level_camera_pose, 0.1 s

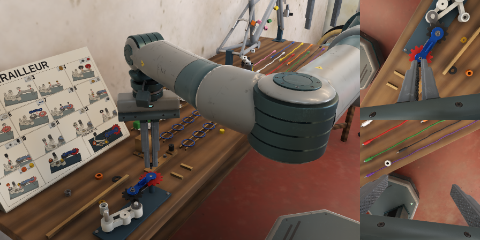R 606 314 1490, 0 100 0, 93 0 37, 128. L -68 450 660, 0 100 0, -99 0 -14, 6. Base. Camera 1323, 0 46 89, 100 0 0
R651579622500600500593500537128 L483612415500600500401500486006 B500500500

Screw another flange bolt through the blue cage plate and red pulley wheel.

L483615413500600500404500473000
